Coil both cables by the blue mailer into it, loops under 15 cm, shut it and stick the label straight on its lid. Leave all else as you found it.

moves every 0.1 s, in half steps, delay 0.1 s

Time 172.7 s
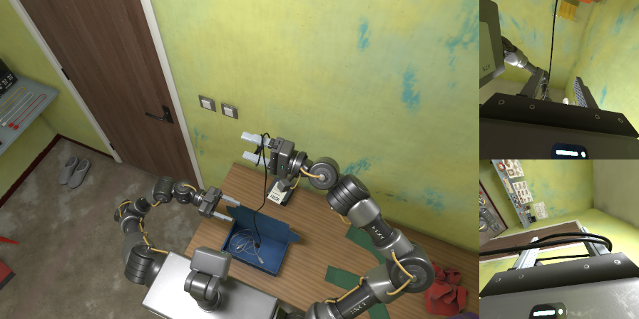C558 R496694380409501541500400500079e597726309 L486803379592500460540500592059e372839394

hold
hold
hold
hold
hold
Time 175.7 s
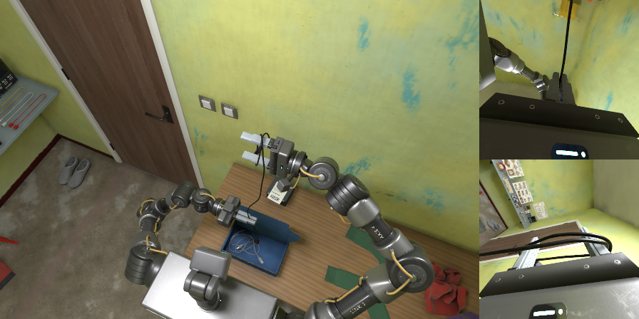C558 R496694380409501541499400500079e597726309 L504805370591500459541500591003e394845398

hold
hold
hold
hold
L500502500
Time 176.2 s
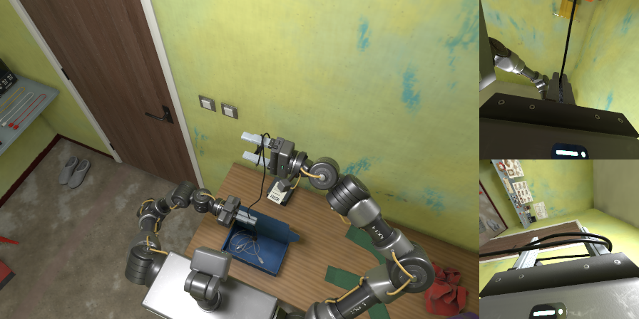C558 R496694380409501541500400500079e597726309 L504805370591500459541500591003e394845398

L500508500
L500512500
L500514500
L500512500
L500512500
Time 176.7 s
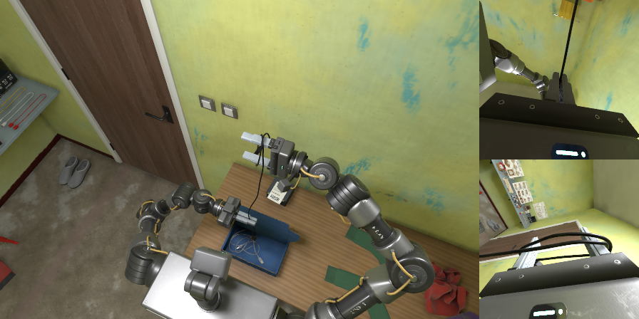C558 R496694380409501541500400500079e597726309 L504807370591500459541500591003e393847397

L500512500
L500514500
L500514500
L500496500
hold
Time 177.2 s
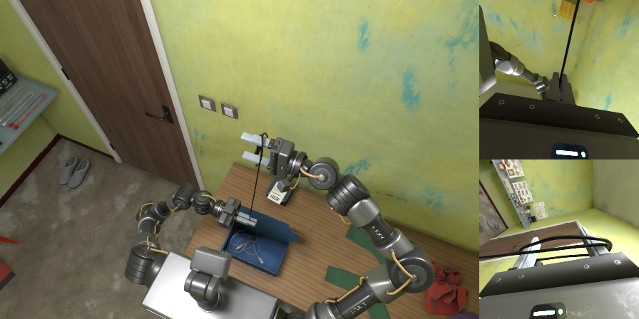C558 R496695380409501541500400500078e597726309 L504809370591499459541500591003e392848395

hold
hold
hold
hold
R496506495 L509502522510500497500
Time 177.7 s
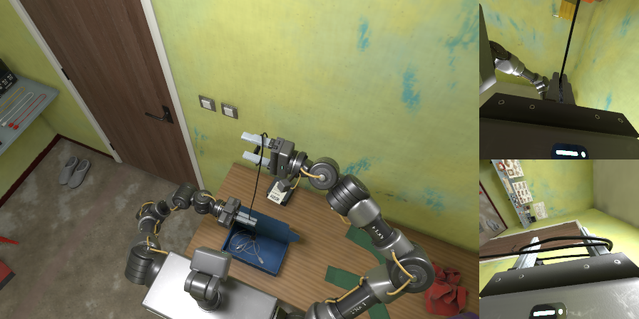C558 R496694380409500541500400500079e597726309 L504808370591500459541500591003e393848396

R494514487 L523504552519500493500
R491524476 L543502598535500486500
R489534468 L560494637548500478500
R485542463 L571476660559500475500
R484546459 L575456666563498473500
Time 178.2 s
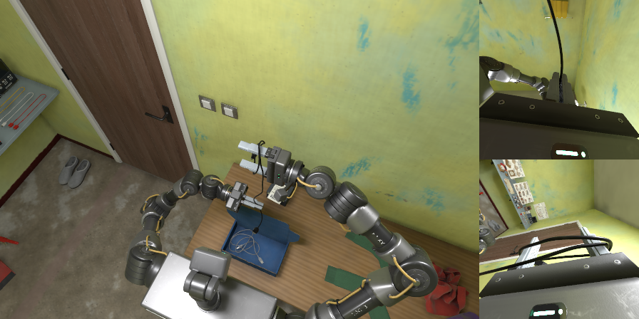C558 R494699375409500541500400500079e599727307 L512808390591500459540473588003e398843401

R481548456 L572426662568496470500
R480548452 L567400651570496469500
R477550450 L557370631573492471500
R479548450 L551348610573486471500
R479550450e509502481 L539328584573478471500
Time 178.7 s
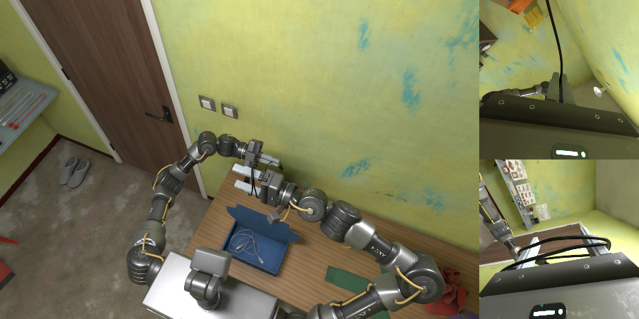C558 R489711365409500541500400500079e603730303 L528787426592500461525423558003e415815417

R477548450 L530314560572474469500
R481550457 L518304534573472471500
R485552469 L513298517573472471500
R499560496 L509294508573470471500
R510566520 L507298502574468468500
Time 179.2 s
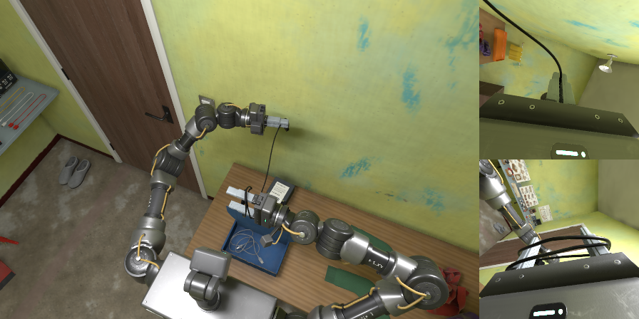C558 R485723356409500541500400500079e605732300 L534742437598495479496400505003e422783422

R521574544 L498300486578470469500
R527578557e519556538 L489308464583474472500
R531582564e519562536 L474326426587484477500
R529584564 L459350393591494484500
R529582563 L446388364595504497500
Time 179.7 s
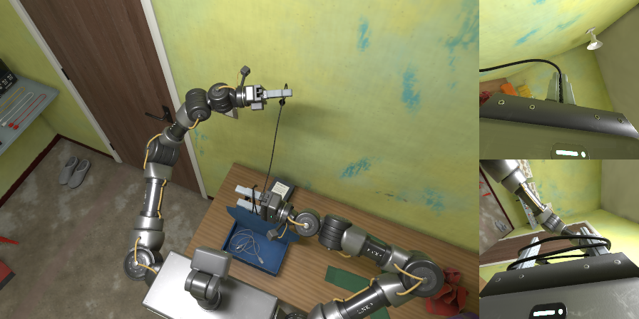C558 R491741367409501541500400500079e609743308 L532697429598482490480423440003e423756417

R527578563 L439422347598510513500
R526574561 L436464344598510528500
R525568559 L438496345596506537500
R528558561e502542522 L444522358595498541500
R530544566 L454538376593492542500
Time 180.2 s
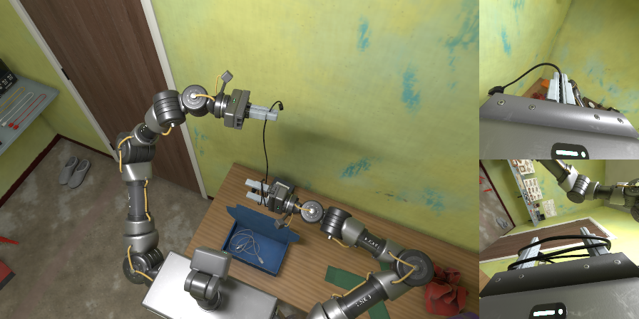C558 R497759382409500541500400500079e612759316 L518685393597511480481487403003e410729404

R533532572 L463554402592486544500
R535526579 L469566423591482549500
R538518581 L474580447588482552500
R538514583 L478592459585486557500
R535512579 L479602471579490563500
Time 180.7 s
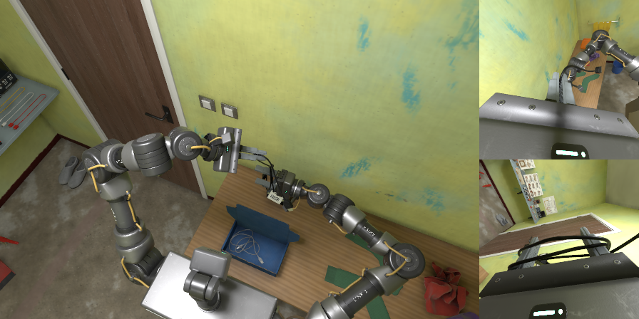C558 R505766400409501541499400500079e611767322 L510700373585550515484553417003e402705378

R531512572e483508528 L481602478570494563500
R525510557 L485584485552496551500
R519508538 L489560491535498536500
R511506522 L493530496516498520500
hold
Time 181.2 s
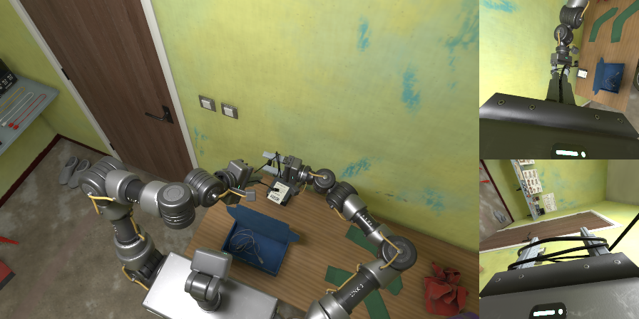C558 R512768413409501541499400499079e608769328 L507721369559566546460574446003e408695356

hold
hold
hold
L500496494
hold
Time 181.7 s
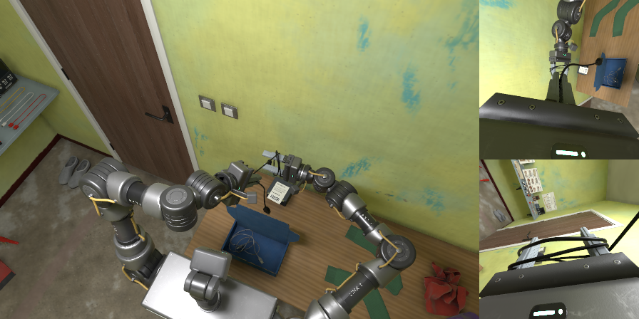C558 R511768414409501541499400499079e607769328 L506721370558567547458574447003e410694355

hold
hold
hold
hold
hold
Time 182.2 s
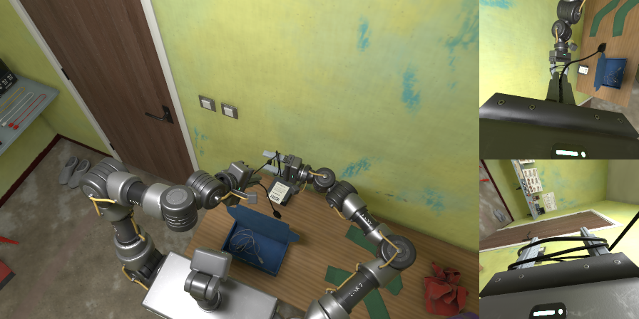C558 R512768414409501541499400499079e607769328 L506721370557567547458574447003e410694355

hold
hold
hold
hold
hold
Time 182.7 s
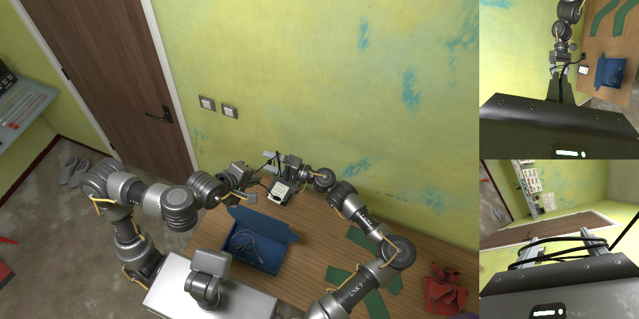C558 R512768414409501541499400499079e607769328 L506721370557567547458574447003e410694355

hold
hold
hold
hold
hold
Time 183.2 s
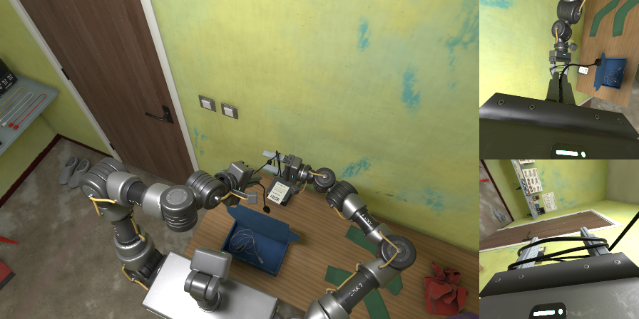C558 R512768414409501541499400499079e607769328 L506721370557567547458574447003e410694355

hold
hold
hold
hold
hold
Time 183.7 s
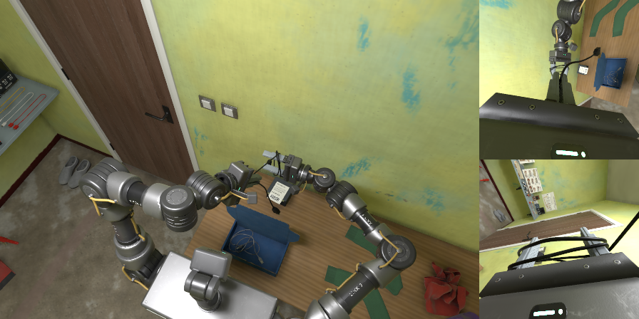C558 R512768414409501541499400499079e607769328 L506721370557567547458574447003e410694355

hold
hold
hold
hold
hold
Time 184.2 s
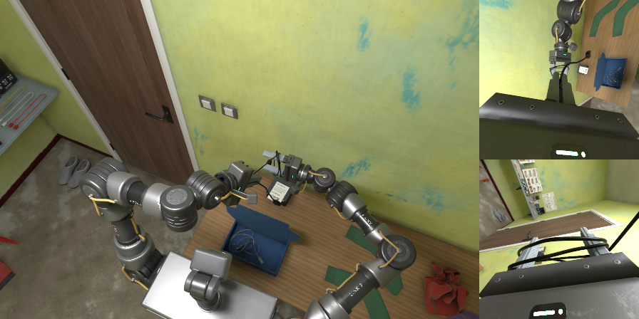C558 R512768414409501541499400499079e607769328 L506721370557567547458574447003e410694355

hold
hold
hold
hold
hold
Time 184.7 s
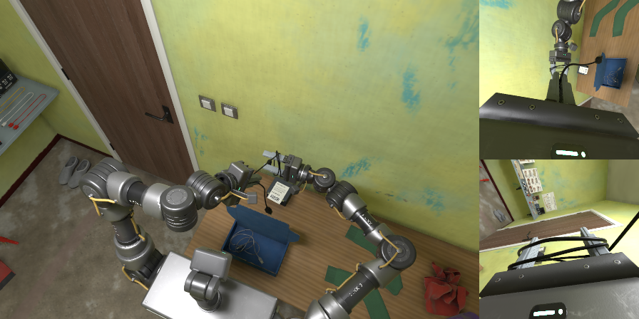C558 R512768414409501541499400499079e607769328 L506721370557567547458574447003e410694355

hold
hold
hold
hold
hold
